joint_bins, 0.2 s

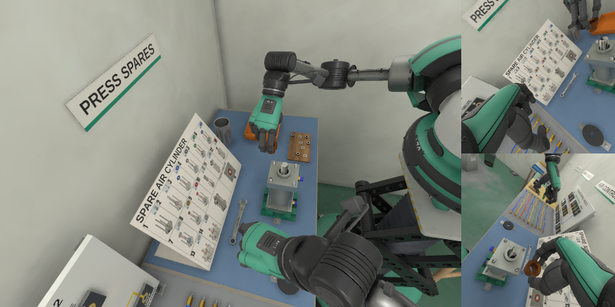R joints 75 25 -50 97 84 -85 -18, 477 14 263, 0 1 -100, 17 98 1, 28, tips 15 24 124, 24 68 125, 6 65 125, -10 43 56, -22 42 51. L joints 66 93 -46 122 95 -64 6, 439 322 266, 1 0 -100, -91 42 -1, 32, tips 16 -15 108, 16 -79 108, 6 -43 74, -10 -40 66, -21 -39 59. Torso joints 262. Base. Camera 426 465 729, 25 -63 -74, -96 -26 -10

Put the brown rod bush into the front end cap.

131 121 125 144 124 126 151 34 128 128 128 128 128 128 128 128 128 128 128 128 128 128 128 128 128 128 128 128 128 128 84 128 128 128 128 128 128 128 128 128 128 128 128 128 128 128 128 128 128 128
